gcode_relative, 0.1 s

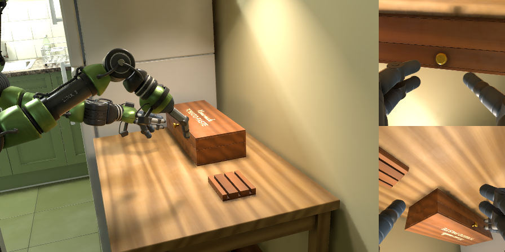R 467 -121 172, 26 34 -90, -79 62 0, 93, tips 0 -55 145, 12 54 146, -12 55 146. L 511 203 102, 94 -14 -33, 14 99 0, 53, tips 0 36 145, 12 -35 146, -12 -34 146. Base. Camera 263 -1073 522, 26 91 -33, 95 -29 -7

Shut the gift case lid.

T1 G91 G1 X0.0 Y0.0 Z0.0 A0.0 B0.0 C0.0 S93.0
T2 G91 G1 X-8.0 Y0.2 Z7.7 A0.2 B1.9 C0.0 S62.6
T2 M100 (thumb) 0.0 1.6 0.0
T2 M100 (index) 0.0 -1.4 0.0
T2 M100 (middle) 0.0 -1.4 0.0
